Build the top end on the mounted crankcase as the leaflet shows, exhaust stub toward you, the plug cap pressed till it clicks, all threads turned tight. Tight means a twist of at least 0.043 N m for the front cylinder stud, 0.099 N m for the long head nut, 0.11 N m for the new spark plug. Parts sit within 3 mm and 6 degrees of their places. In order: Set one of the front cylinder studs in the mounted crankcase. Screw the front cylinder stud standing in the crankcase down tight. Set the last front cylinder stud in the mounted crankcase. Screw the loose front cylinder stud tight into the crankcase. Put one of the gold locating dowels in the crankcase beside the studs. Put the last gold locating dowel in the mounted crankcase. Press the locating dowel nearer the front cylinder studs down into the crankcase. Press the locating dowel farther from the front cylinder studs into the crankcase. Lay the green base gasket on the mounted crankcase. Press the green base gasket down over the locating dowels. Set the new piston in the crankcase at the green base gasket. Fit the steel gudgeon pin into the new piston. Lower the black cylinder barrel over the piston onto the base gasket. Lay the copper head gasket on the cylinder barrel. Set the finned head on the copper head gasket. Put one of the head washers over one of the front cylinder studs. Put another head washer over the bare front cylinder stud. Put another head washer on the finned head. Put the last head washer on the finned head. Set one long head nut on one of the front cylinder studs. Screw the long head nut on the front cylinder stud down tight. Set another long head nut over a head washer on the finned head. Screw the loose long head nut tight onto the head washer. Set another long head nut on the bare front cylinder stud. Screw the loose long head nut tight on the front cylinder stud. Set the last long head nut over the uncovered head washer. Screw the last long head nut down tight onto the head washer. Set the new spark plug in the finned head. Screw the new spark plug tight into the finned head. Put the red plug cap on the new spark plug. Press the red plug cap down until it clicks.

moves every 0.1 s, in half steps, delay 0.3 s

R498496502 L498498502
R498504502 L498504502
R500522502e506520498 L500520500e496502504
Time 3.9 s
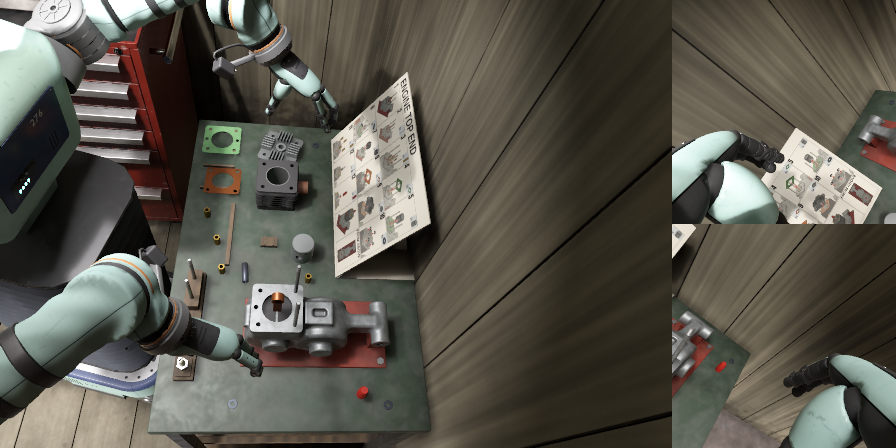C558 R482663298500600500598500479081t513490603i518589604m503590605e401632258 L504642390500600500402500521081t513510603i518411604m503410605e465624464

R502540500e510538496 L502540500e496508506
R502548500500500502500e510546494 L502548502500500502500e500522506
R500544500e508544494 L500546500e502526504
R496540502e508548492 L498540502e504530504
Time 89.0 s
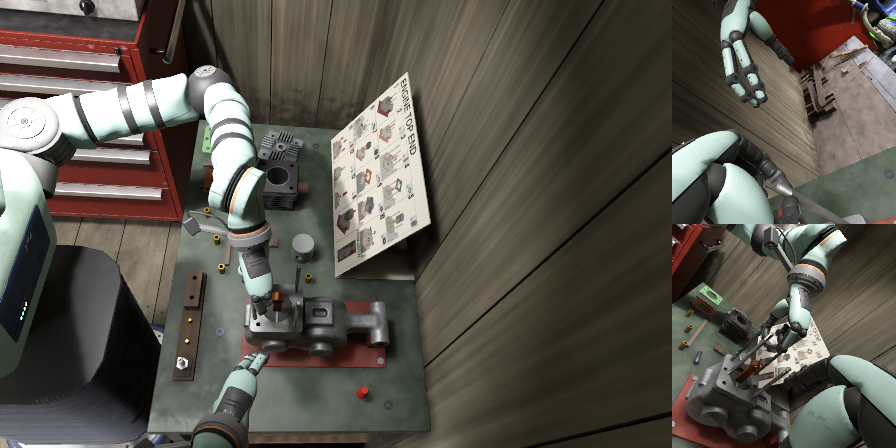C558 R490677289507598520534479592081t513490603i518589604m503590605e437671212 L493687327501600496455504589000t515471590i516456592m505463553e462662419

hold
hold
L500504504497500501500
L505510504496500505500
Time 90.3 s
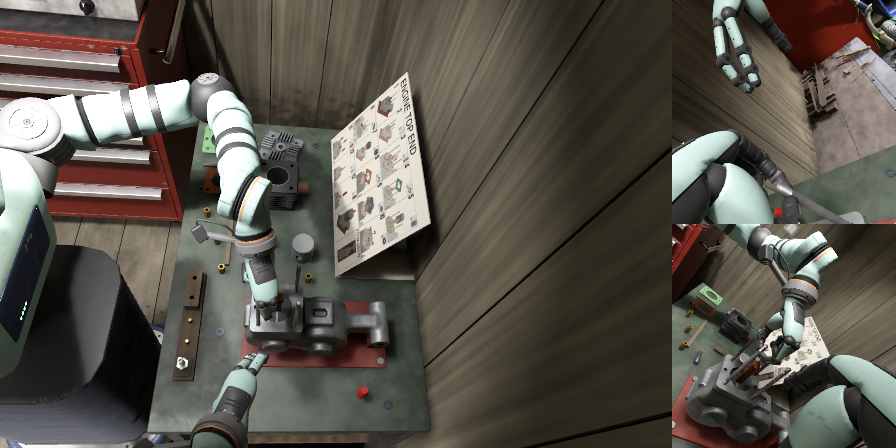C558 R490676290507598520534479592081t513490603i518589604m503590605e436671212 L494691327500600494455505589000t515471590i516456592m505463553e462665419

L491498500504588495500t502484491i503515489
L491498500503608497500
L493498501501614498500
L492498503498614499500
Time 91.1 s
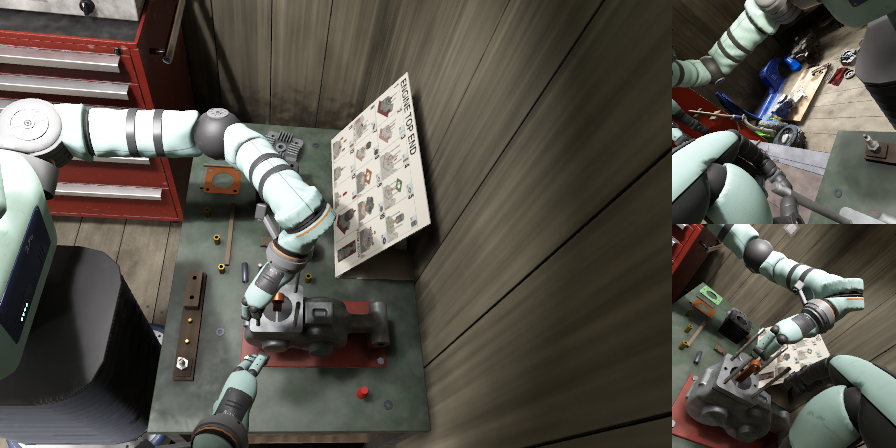C558 R490677289507598520534479592081t513490603i518589604m503590605e437671212 L492691326497600497563505577000t514470591i516455592m505463553e467669399

L499496508498382499500t501503500i500498500e480496581
L498496504498380499500t501503500i500499499e481476564
L499498502498380499500t500505500i499495499m500500501
L497496503498382499500t500502500i499494499m500501505
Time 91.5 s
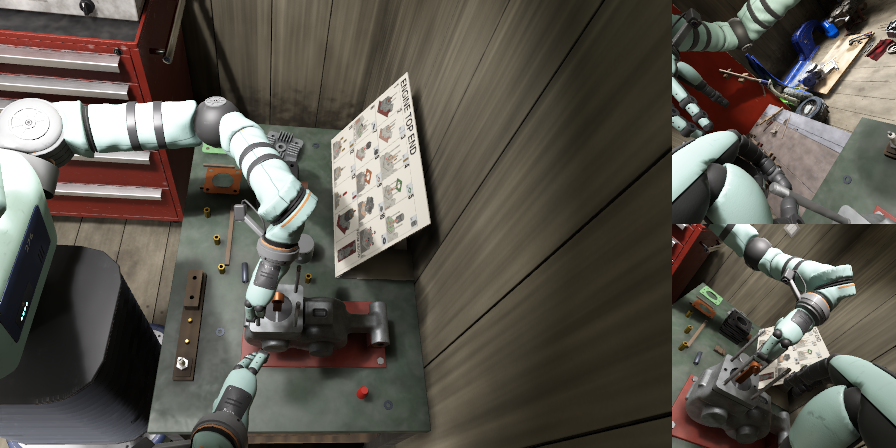C558 R490676290507598520534479592081t513490603i518589604m503590605e437671212 L493691328500600497501503600001t514471591i515452593m505463553e464669414

L497496503498384499500i499495499m500502506
L497496503498384499500t500499500i500499499m500501506
L496496500498382499500t500497500i500504500m500500506
L496496500501382498500t501494500i501505500m500499504
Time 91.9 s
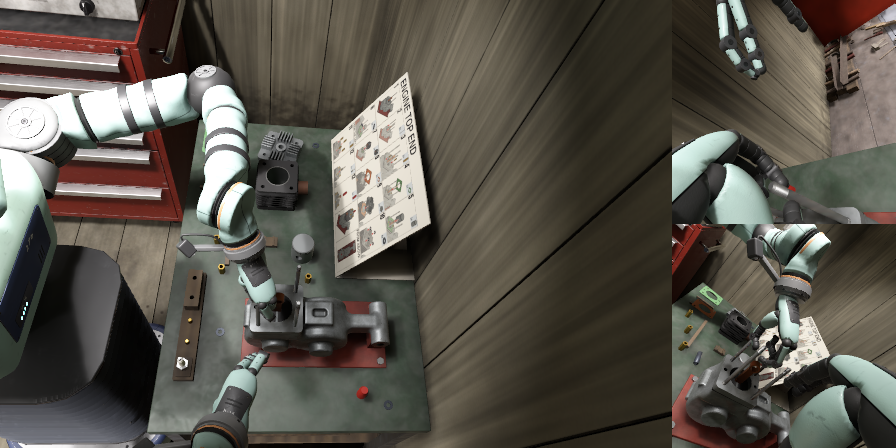C558 R490676290507598520534479592081t513490603i518589604m503590605e437671212 L493692328502600498422503563007t514475591i515447592m505464557e462655417

L496496500501382498500i501505500
L495494502501382498500t500497500i500505500
L495496502502382501500t500503500i500505500
L495498502504382502500i500505500e434432351
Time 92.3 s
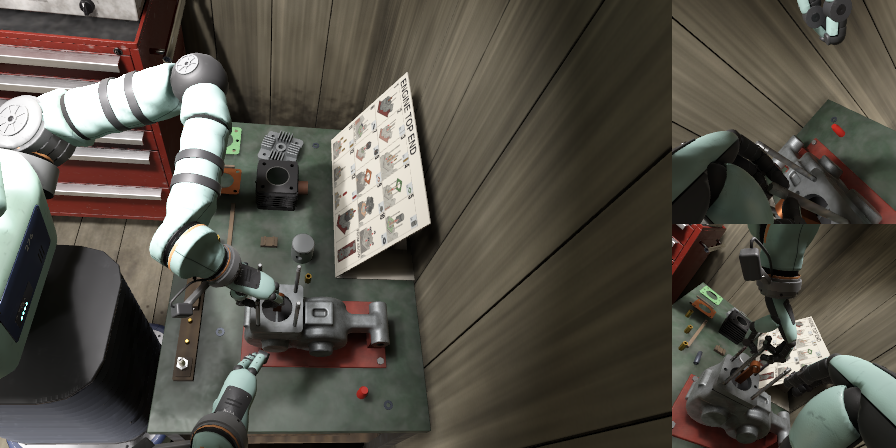C558 R490677289507598520534479592081t513490603i518589604m503590605e437671212 L492692328503600500402503480001t515471591i515451592m505464562e460635397

L496496500502398501500t501498498i501502498e423446356
L496490498499480497500t501490495i501506495m500500498
L498494499500568500500t502485492i503511492m500500497e505486548
L500498504501608503500t502486492i503514490
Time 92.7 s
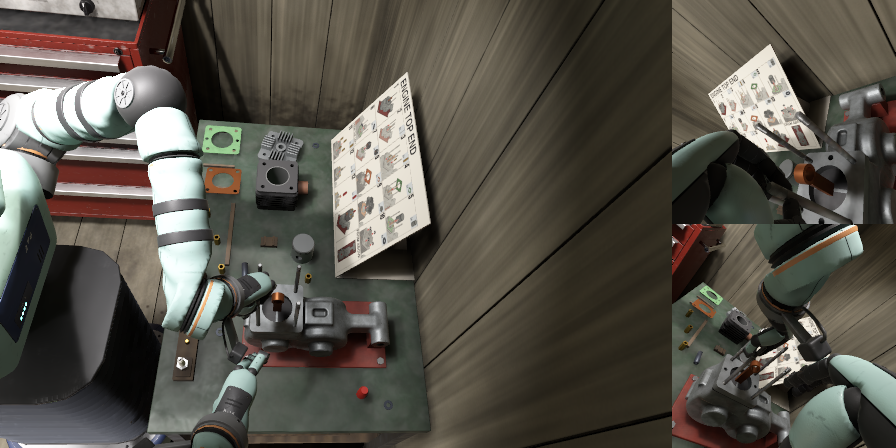C558 R491677289507598520534479591081t513490603i517588604m503589605e437671212 L492692329502600504450504414001t514473591i516455592m505463562e447620368

L500498504500616500500m500500497
L499498502500618500500t501485492m500500497
L500498500499618502500
L500498500499618502500i503514490m500500497
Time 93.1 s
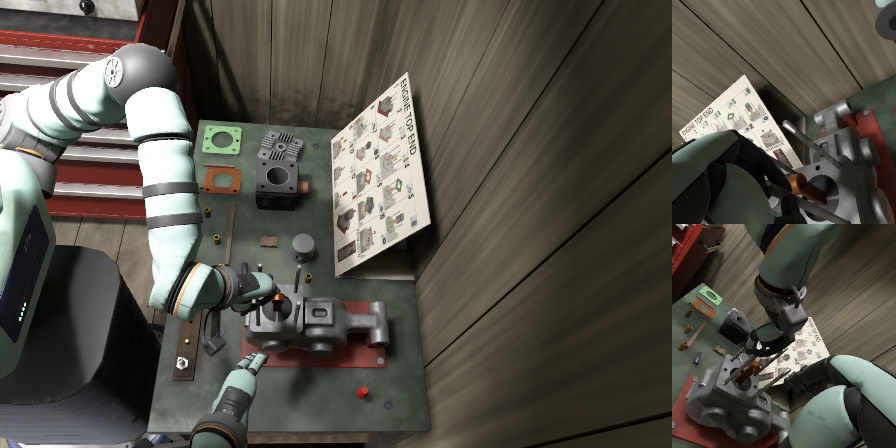C558 R490676290507598520534479592081t513490603i518589604m503590605e437671212 L492691328504600501407504463000t516470590i516455592m505463559e451619386

L499498502500618500500
L497498501498620499500
L499498502498620499500m500500498
L499498502498618499500
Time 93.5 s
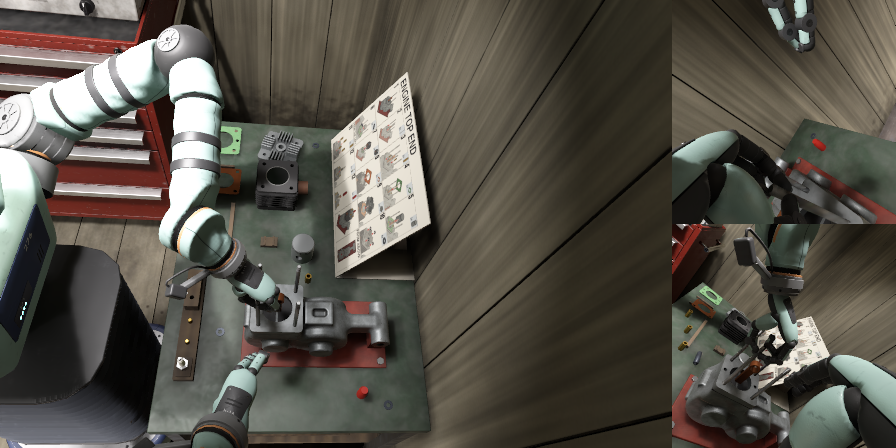C558 R490676290507598520534479592081t513490603i518589604m503590605e437671212 L493692328503600499413503549000t515470590i516454592m505463556e457635412

L500498500497618501500
L500498500497618501500m500499498
L500496500497618501500
L498496499497620501500e530546402
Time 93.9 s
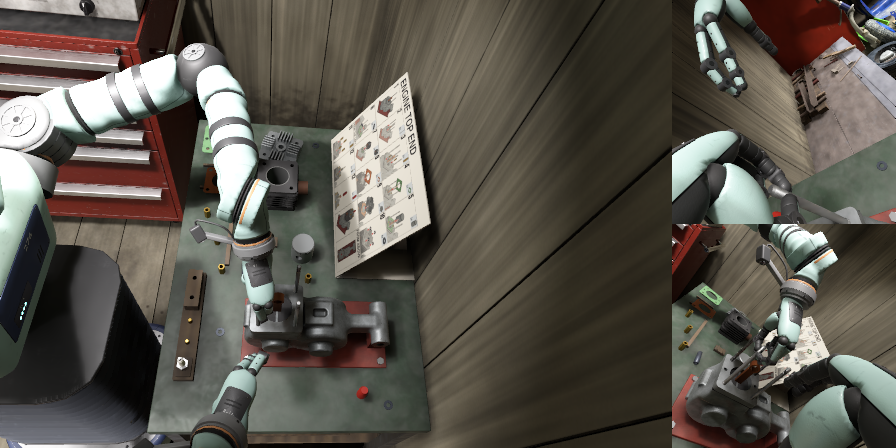C558 R490676289507598520534479592081t513490603i518589604m503590605e436671211 L492692327501600498483502599000t515470590i516454592m505463554e461653418

L498496499497604501500t501489494i503512492e521544396
L499498502497520501500t500496498i501504498
L499498502500430500500t500501500i500499500m500500501
L500498504500390500500t499502500
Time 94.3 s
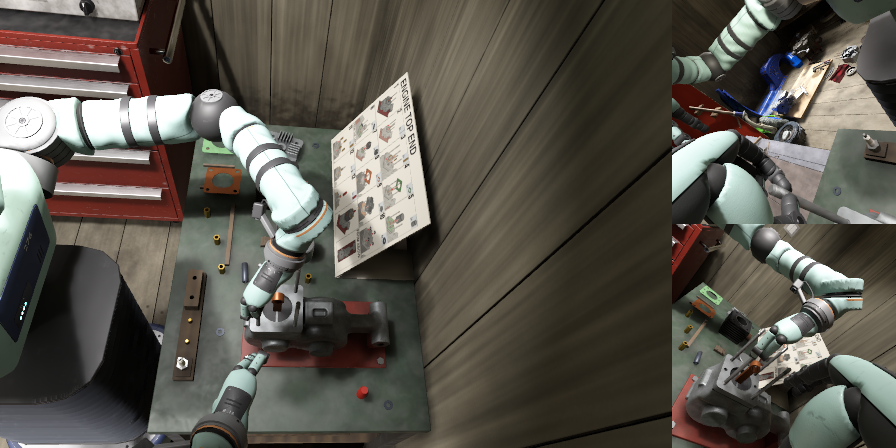C558 R490677289507598520534479592081t513490603i518589604m503590605e437671212 L492692327498600497562504578000t515469590i515454592m505462553e467664401

L500496504498384499500t500502500i500498500e477484579
L498496504498384499500t500503500i500498500
L497496503496382500500t500503500i499496499
L497496503496384500500t500502500
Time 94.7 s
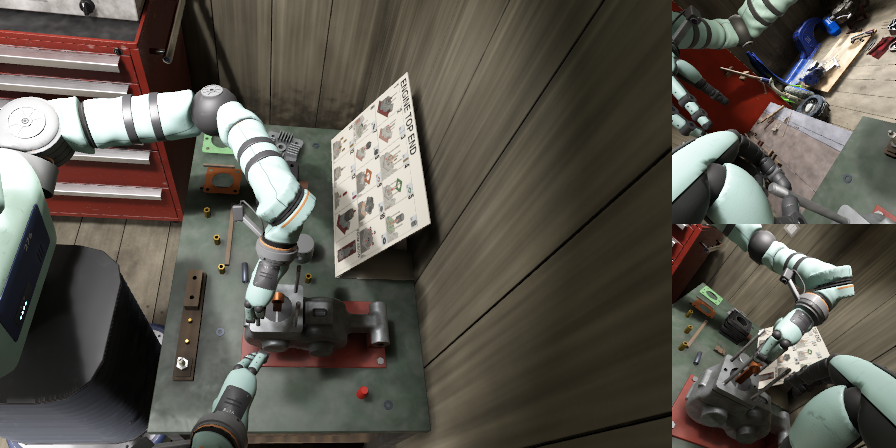C558 R490676290507598520534479592081t513490603i518589604m503590605e436671212 L493692327500600498500502600001t515471590i515452593m505462554e463663415

L497496503498384499500i499496500m500501502
L497496501498382499500i500498500m500501504
L496496500498382499500t500496500i501503500m500501509
L496496500500382500500t500494500i501505500
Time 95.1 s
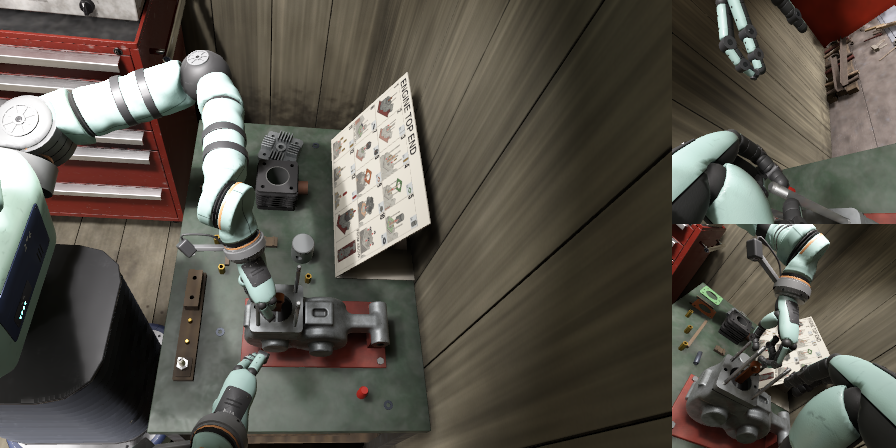C558 R490676290507598520534479592081t513490603i518589604m503590605e436670212 L493692328503600498423503563006t515474590i515448592m505462554e460647417

L497496501502382501500m500500505
L495496502503382499500t500501500i500505500
L495496502503382499500i500505500
L496496500502382501500i500503500e449464362
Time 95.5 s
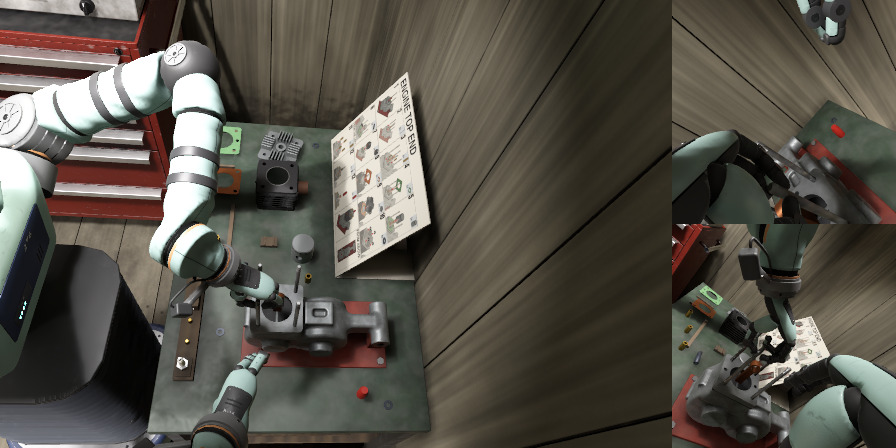C558 R490676290507598520534479592081t513490603i518589604m503590605e436670212 L492692328503600500402503480000t515470591i516452592m505464562e457629395

L496496500500398500500t501494497i501504497m500500499e445478371
L496494498500480500500t502487494i502508494m500500497
L498496499502560501500t502483491i503512491
L497498503502558501500t502486492m500500497
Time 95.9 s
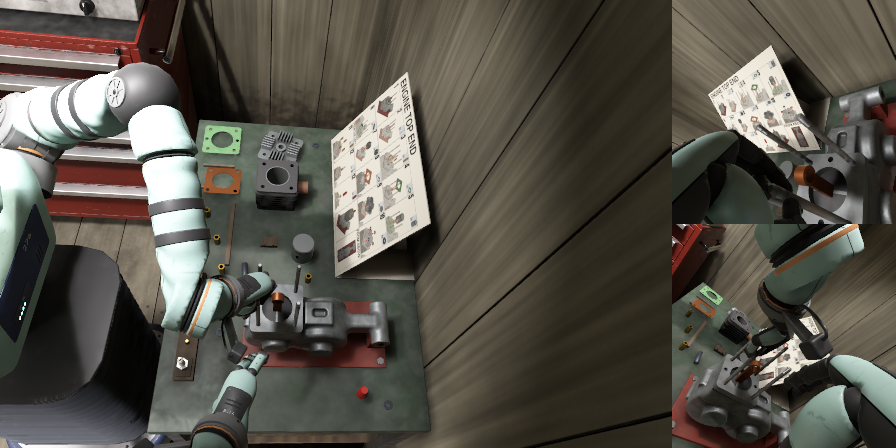C558 R490677289507598520534479592081t513490603i517589604m503589605e437671212 L492692329502600503450504413000t514472591i516455592m506464562e446619368

L497498503500524500500t502485491i503514490m500500497
Li503514490
Lm500500497
Lt501485492
